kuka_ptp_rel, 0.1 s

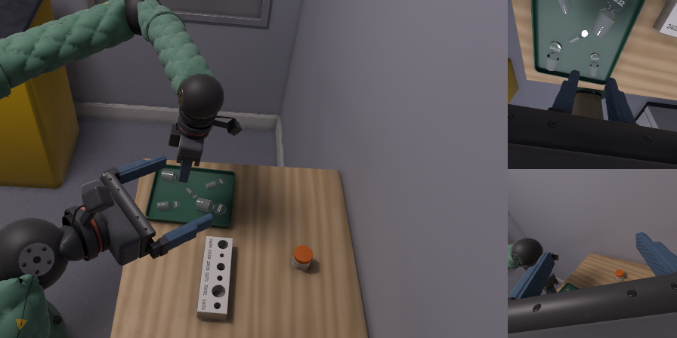R joints 79 57 -41 133 60 -57 -134, 659 -158 409, 79 60 -12, 60 -80 -4, 110. L joints 94 44 -78 115 -72 102 73, 644 128 127, -15 -5 -99, -2 -100 6, 35. Torso joints 490. Camera 698 -588 955, 9 66 -75, 99 -2 11

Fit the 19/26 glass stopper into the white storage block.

R: PTP_REL {A1 0.05, A2 -0.01, A3 0.01, A4 -0.02, A5 0.04, A6 -0.03, A7 -0.01}
L: PTP_REL {A1 -0.80, A2 -0.66, A3 -0.34, A4 -1.49, A5 2.63, A6 0.63, A7 1.30}
